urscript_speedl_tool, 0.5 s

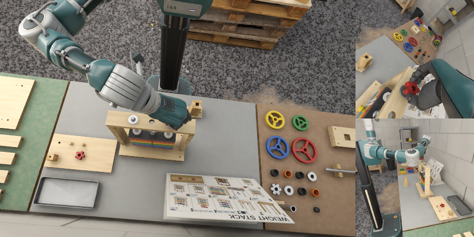R 37 551 200, 4 100 -6, 100 -4 2, 25, tips 15 27 124, 23 64 125, 6 71 125, -10 43 56, -22 42 51. Base. Camera 933, 10 93 34, 99 -10 0

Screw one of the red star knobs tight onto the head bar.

speedl(in_tool([-0.001, -0.003, 0.022, 0.05, 0.13, -0.02]), a=5)
rq_move(229)
set_thumb([0.000, 0.000, 0.000])
set_index([0.000, 0.000, 0.000])
set_middle([0.000, 0.000, 0.000])
set_ring([0.000, 0.000, 0.000])
set_little([0.000, 0.000, 0.000])
set_base([0.000, 0.000, 0.000])
